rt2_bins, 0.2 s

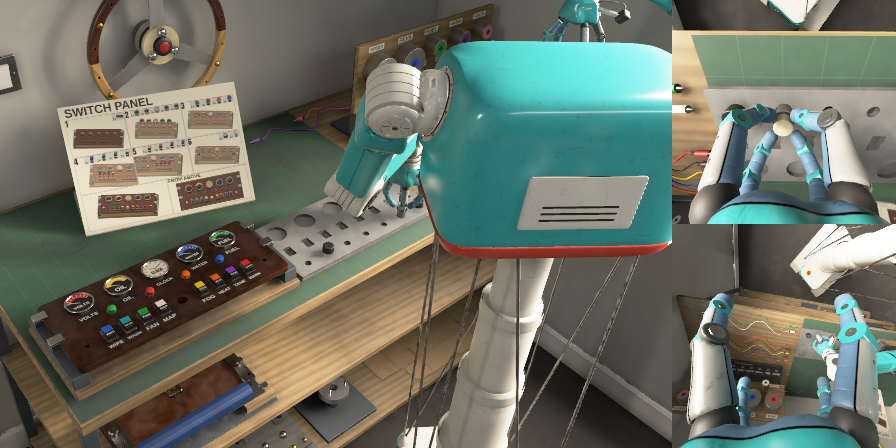R 387 -160 474, 0 0 -100, 0 100 0, 126, tips 0 -73 123, 72 0 123, 0 72 123, -72 0 123. L 418 148 52, 1 0 -100, -99 17 -1, 25, tips 0 19 123, 20 0 123, 0 -20 123, -19 0 123. Base. Camera -996 509 1111, 78 -11 -62, -9 -99 6

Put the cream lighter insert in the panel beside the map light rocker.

0 128 128 128 128 128 128 0 128 128 128 128 128 128 128 128 128 128 128 128 128 128 128 128 128 128 223 128 125 128 126 128 128 128 131 128 131 128 128 128 128 128
